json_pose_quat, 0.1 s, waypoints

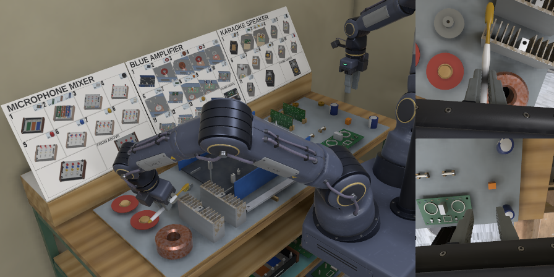R 406 -409 1014, 0 0 -100, -1 -100 0, 34. L 439 429 956, 12 -41 -91, -96 -27 0, 10. Base. Camera -377 949 1730, 65 -55 -51, -67 -74 -6
{"right": {"position": [0.406, -0.409, 1.014], "rotation": [0.001, -1.000, 0.004, 0.002], "gripper": 0.034}, "left": {"position": [0.439, 0.429, 0.956], "rotation": [0.131, 0.778, -0.590, 0.174], "gripper": 0.010}, "base": [0.000, 0.000, 0.000]}

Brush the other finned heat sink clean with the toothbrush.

{"right": {"position": [0.406, -0.410, 1.014], "rotation": [0.004, -1.000, 0.003, 0.002]}, "left": {"position": [0.437, 0.432, 0.952], "rotation": [0.131, 0.774, -0.595, 0.171], "gripper": 0.000}, "base": [0.001, 0.000, 0.001]}
